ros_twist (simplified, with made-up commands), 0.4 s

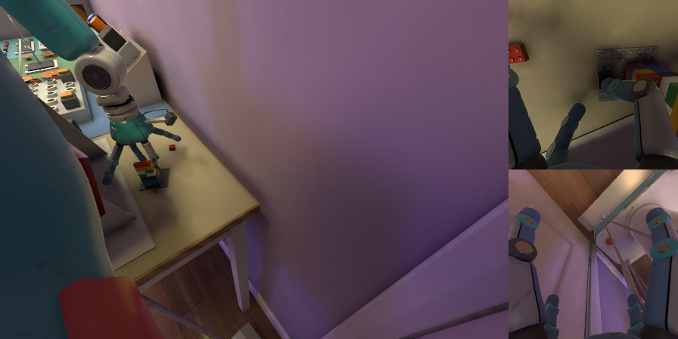R 122 -222 671, -1 0 -100, 0 100 0, 126, tips 0 -73 123, 72 0 123, 0 72 123, -72 0 123. L 208 523 827, 1 -7 -100, 18 -98 7, 29, tips 0 21 123, 96 0 108, 0 -22 123, -96 0 108. Base. Head 47 45. Camera 131 59 1191, 48 52 -71, 73 -68 0

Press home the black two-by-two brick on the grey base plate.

right_twist: {linear: {x: 0.000, y: 0.000, z: 0.000}, angular: {x: 0.00, y: 0.00, z: 0.00}}
right_gripper: {position: 0.126}
right_thumb: {thumb_x: 0.000, thumb_y: 0.000, thumb_z: 0.000}
right_index: {index_x: 0.000, index_y: 0.000, index_z: 0.000}
right_middle: {middle_x: 0.000, middle_y: 0.000, middle_z: 0.000}
right_ring: {ring_x: 0.000, ring_y: 0.000, ring_z: 0.000}
left_twist: {linear: {x: -0.001, y: -0.002, z: -0.024}, angular: {x: 0.00, y: 0.00, z: 0.00}}
left_gripper: {position: 0.031}
left_thumb: {thumb_x: 0.000, thumb_y: 0.002, thumb_z: -0.001}
left_index: {index_x: 0.000, index_y: 0.000, index_z: 0.000}
left_middle: {middle_x: 0.000, middle_y: 0.000, middle_z: 0.000}
left_ring: {ring_x: 0.000, ring_y: 0.000, ring_z: 0.000}
cmd_vel: {linear: {x: 0.000, y: 0.000}, angular: {z: 0.000}}
head: {pan: 0.00, tilt: 0.00}
